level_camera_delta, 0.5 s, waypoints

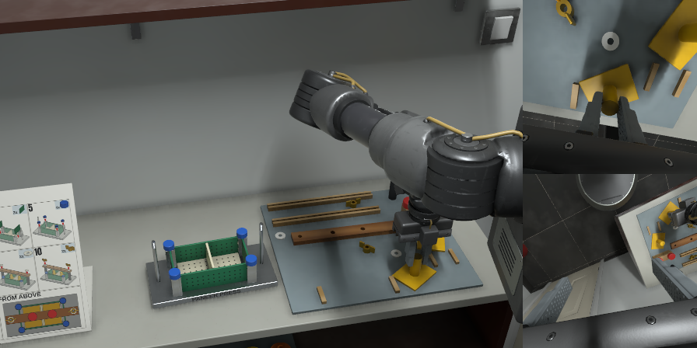R 604 615 1086, 0 100 0, -100 0 1, 110. L 324 1008 1075, 0 100 0, 98 0 18, 21. Base. Camera 1066, 0 59 81, 100 1 0

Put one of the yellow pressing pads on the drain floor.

L492479498500498500479
